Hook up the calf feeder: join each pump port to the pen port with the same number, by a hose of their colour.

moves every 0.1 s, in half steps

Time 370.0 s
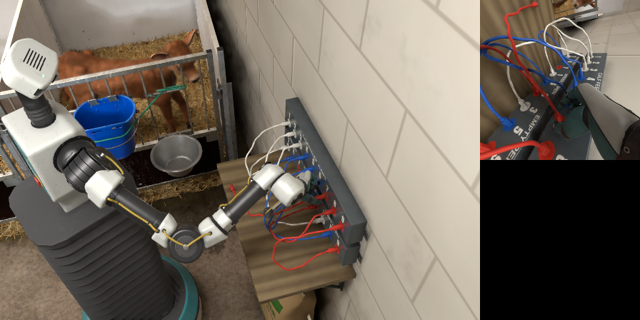C548 R549784463568573504475517595012t516528624i515564625m507544567r490540560l478539555e454762409

R480498493i500499500m500498505r500500502l500500504
R490498497500498500500m500499505r500500502
Rm500499504r500500502
Rt500505500i500496500m500501503r500500504l501500501
Ri500496500
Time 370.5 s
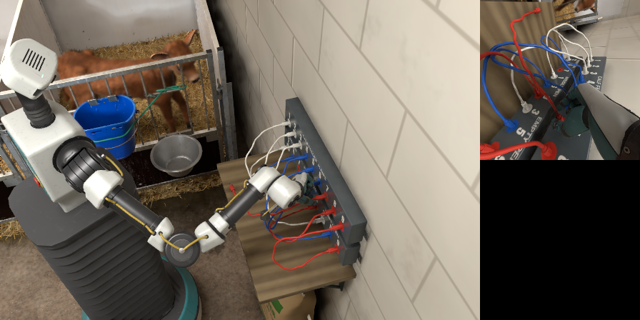C548 R547784462568573506473517595007t515531624i515563625m507543573r490541564l478539559e452760406

Rt500504500i500495500
Rt500503499i500497499
Rt501511497i502490497m500500498r500500498l500500498
Rt500504499i501496499m499500500r500500499l500500499
Rt501510496i502489496m500500498r500500498l500500498
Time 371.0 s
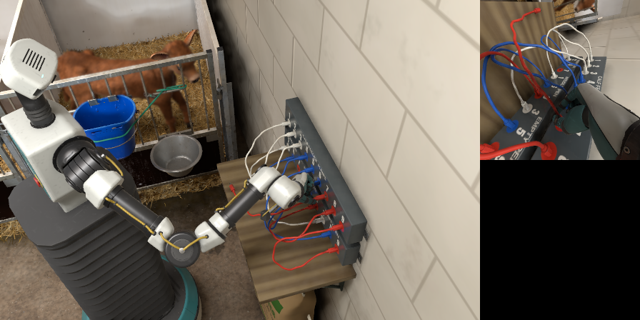C548 R547784462568573506473517595000t516538624i516557625m506544573r490540565l479539558e452760406

Rt502518492i503481492m500500497r500500497l501500497
hold
R500496502t502518493m500500497r500500497l501501498
R502496502t502519492i504482492m500500497r500500497l500501498
R506496502t502520492i504481492m500500497l500500498
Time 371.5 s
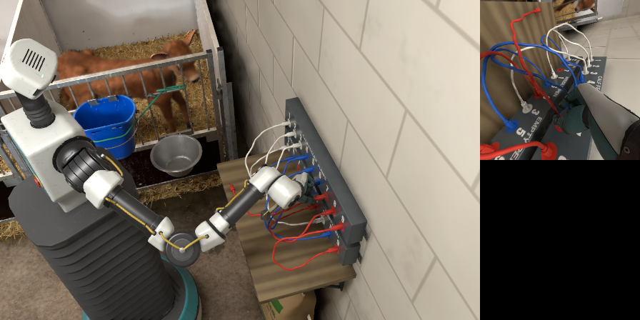C548 R548784462568573506473517595000t518539623i520555624m506544569r490540561l479540555e453760406

R508496502m500500497r500500497l500500498
R510494503m500500497l500501498
R520492503t504520492i504482492m500500497r500501498l500501498
R526496505m500500497r500501498
R530496506l500501499
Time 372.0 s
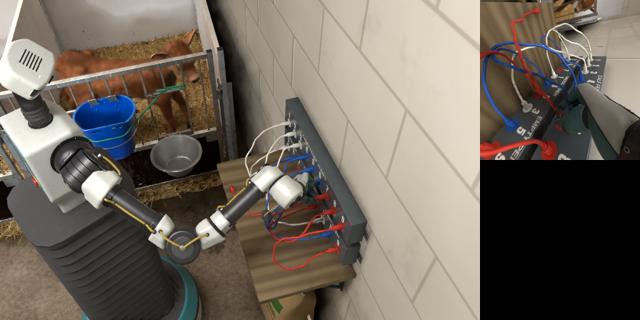C548 R548784461567574506473517595000t514540623i517553624m507544564r490541557l478541552e454761410

R532494508m500501498r499501499
R530492510
R532492510r500501499
R536492510r500502499
Ri504480491
